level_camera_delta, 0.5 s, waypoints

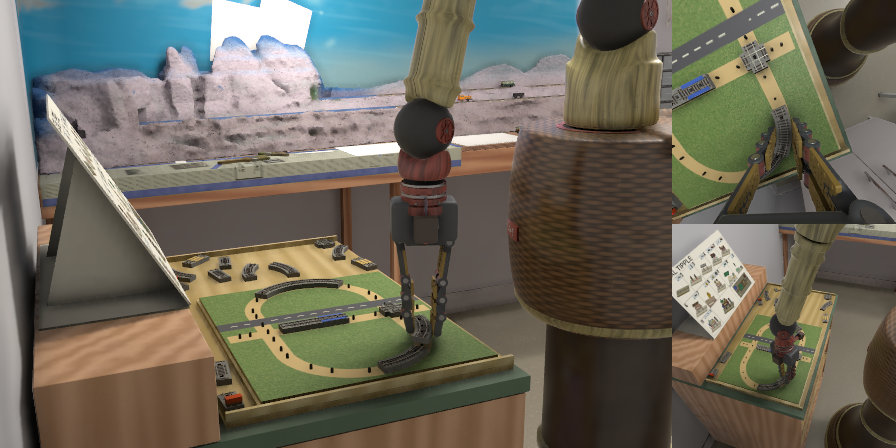R 117 410 1018, 0 100 0, 100 0 -3, 24. Base. Camera 468, -1 25 97, 100 3 0

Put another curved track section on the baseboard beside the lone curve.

R499502502500500500490 B500500500
